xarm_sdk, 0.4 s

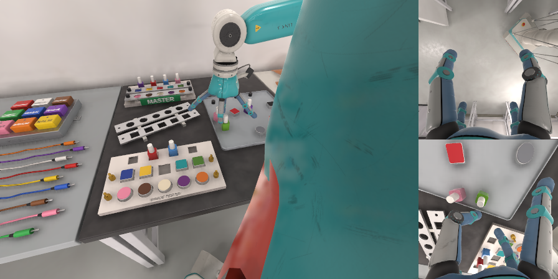R 282 -434 83, 0 0 -100, -34 94 1, 36, tips 0 -25 123, 94 0 111, 0 24 123, -96 0 108. L 349 442 527, 0 0 -100, 0 -100 0, 126, tips 0 73 123, 73 0 123, 0 -73 123, -73 0 123. Base. Head -60 45. Camera 117 -70 375, 35 -61 -71, -87 -50 0
right.set_servo_cartesian([282.3, -434.0, 82.5, 179.7, 0.0, -159.9])
right.set_gripper_position(240)
right.move_thumb(0.0, -24.6, 122.9)
right.move_index(93.6, 0.0, 110.9)
right.move_middle(0.0, 24.4, 122.9)
right.move_ring(-96.0, 0.0, 108.4)
left.set_servo_cartesian([349.1, 442.0, 526.7, 180.0, 0.1, 0.0])
left.set_gripper_position(850)
left.move_thumb(0.0, 72.7, 123.1)
left.move_index(72.8, 0.0, 123.1)
left.move_middle(0.0, -72.8, 123.1)
left.move_ring(-72.8, 0.0, 123.1)
base.move(0.0, 0.0, 0.0)
head.move(-60.0, 44.9)

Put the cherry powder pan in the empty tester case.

right.set_servo_cartesian([285.5, -504.3, 81.3, 179.9, 0.5, -175.9])
right.set_gripper_position(241)
right.move_thumb(0.0, -24.5, 122.8)
right.move_index(96.5, 0.0, 107.4)
right.move_middle(0.0, 24.0, 122.9)
right.move_ring(-96.1, 0.0, 108.3)
left.set_servo_cartesian([349.4, 442.0, 526.6, 180.0, 0.1, 0.0])
base.move(0.0, -0.1, 0.0)
